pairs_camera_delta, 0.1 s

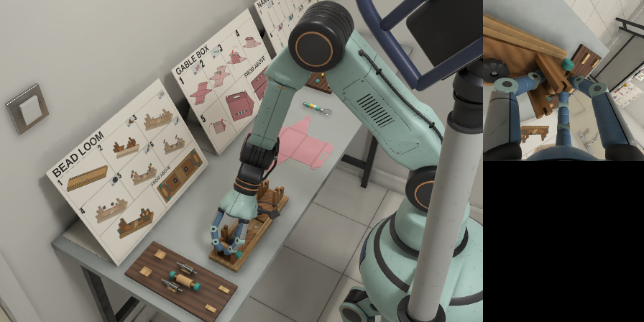R -39 211 1217, -31 93 20, -41 6 -91, 25, tips 0 -38 147, 10 6 147, -10 6 146. Base. Camera 1070, 0 -71 -71

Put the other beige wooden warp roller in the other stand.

position x=+4 y=-17 z=-6 grip=+1 thumb thumb_x=+0 thumb_y=-1 thumb_z=+0 index index_x=+0 index_y=+0 index_z=-1 middle middle_x=+0 middle_y=-1 middle_z=-1 | base forward=+0 left=+0 turn_left=+0.0
